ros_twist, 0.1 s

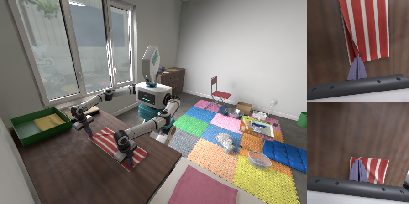R 595 -202 782, -22 0 -97, -97 0 22, 2. L 583 257 783, -22 0 -98, -98 -1 22, 2. Base. Camera 961 697 1478, -73 -55 -41, -61 79 3

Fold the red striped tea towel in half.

right_twist: {linear: {x: 0.000, y: 0.000, z: 0.000}, angular: {x: 0.00, y: 0.00, z: 0.00}}
right_gripper: {position: 0.004}
left_twist: {linear: {x: 0.011, y: 0.000, z: -0.004}, angular: {x: 0.00, y: 0.00, z: 0.00}}
left_gripper: {position: 0.005}
cmd_vel: {linear: {x: 0.000, y: 0.000}, angular: {z: 0.00}}
